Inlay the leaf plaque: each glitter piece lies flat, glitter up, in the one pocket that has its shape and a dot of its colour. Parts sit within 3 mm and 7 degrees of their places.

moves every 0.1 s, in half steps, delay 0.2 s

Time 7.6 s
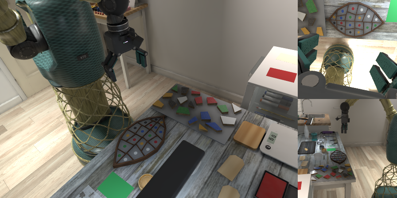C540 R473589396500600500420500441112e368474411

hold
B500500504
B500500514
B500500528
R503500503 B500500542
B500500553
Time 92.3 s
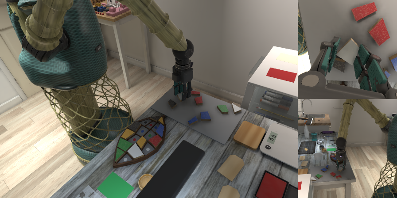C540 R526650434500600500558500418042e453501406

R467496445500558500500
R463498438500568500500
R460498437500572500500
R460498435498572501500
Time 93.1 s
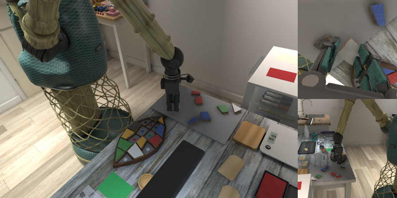C540 R511648410500600501468501405042e443491409

R460498435498572501500e490488509
R460500437498572501500
R460500435500572500500
R460498435500572500500
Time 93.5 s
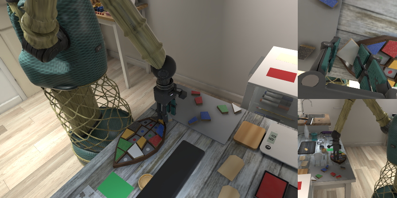C540 R504648397500600500428501431042e440489410

R462498435500572500500
R462500435498572501500
R460500435499572503500
R460502437501572502500
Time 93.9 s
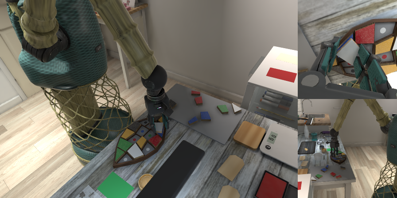C540 R494648381501600501401501486042e439487410

R467504444500562500500
R472508452498550501500
R481512468498536501500
R490514482498522501500
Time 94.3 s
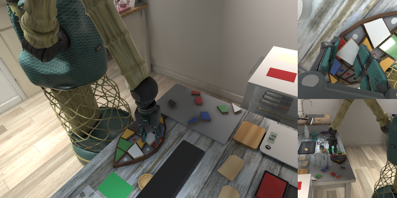C540 R486648368500600501406500535042e440488410

R495510491498510501500
hold
hold
hold
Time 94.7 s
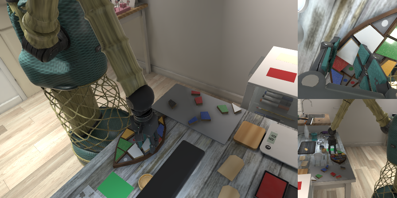C540 R484651364500600500412500548042e442490409

R498506501
R498510501
R498512501
R500510500e495506485
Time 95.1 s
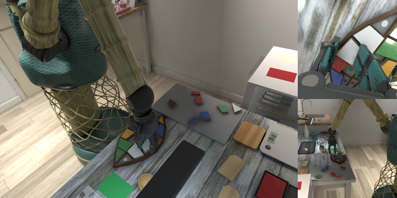C540 R484652364500600500412500548042e442491409

R500506500e496504487
R500504500502500499510e498502494
R501502502500500500506e501500497
hold
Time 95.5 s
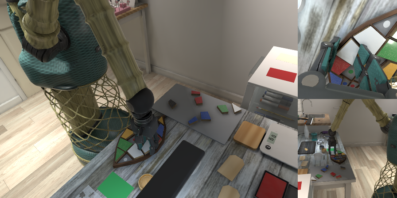C540 R484654364500600500412500548042e442492407

hold
R500498500
R500492500
R501484502500500500494
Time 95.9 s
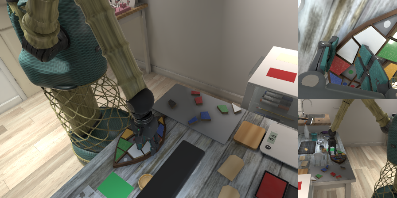C540 R484654364500600500412500548048e442492407

R508480510
R518478522500496500500
R536484539500492500500
R552490557500490500500
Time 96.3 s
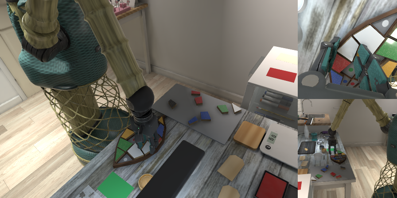C540 R484651365500600500412500548042e441490408

R568494572500488500500
R578498584500486500500
R582500589502484499500
R584500590502484499500
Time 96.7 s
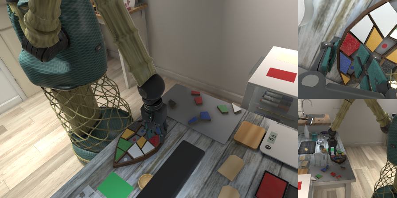C540 R495649376500600500409500541042e446489417

R584498588499484498500
R582498589499484498500
R582498591502484499500
R584500588502484499500
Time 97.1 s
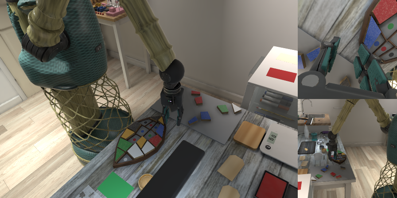C540 R513649395500600499405500530042e456492431

R584502588502484499500
R581502587501486497500e529524543
R570504578499486498500e527524537
R557510564500488500500
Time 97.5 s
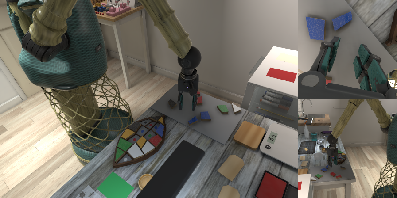C540 R533649417500600500402500517042e465497446

R542514543502492499500
R525516525
R510510511
hold
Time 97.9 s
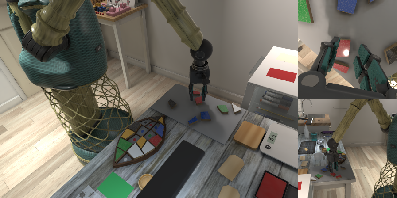C540 R545651429499600500400500510042e470503452

hold
hold
hold
hold
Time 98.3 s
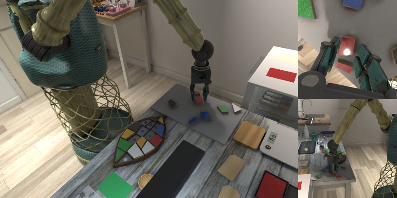C540 R545652430500600500401500510042e471503452

R500510500
R500518500
R500520500
R500516500
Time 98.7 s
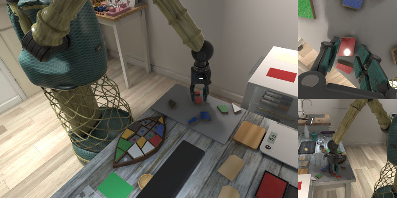C540 R545654430500600500401500510042e471504451

hold
R500504500500498500489
hold
hold
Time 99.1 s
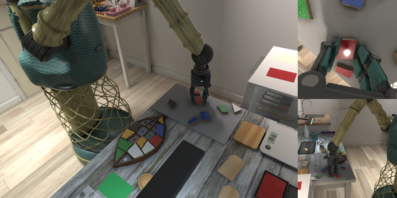C540 R545656430500600500400500510041e472505451

hold
R500498500
R500490500500500500494
R500480500
R498474501
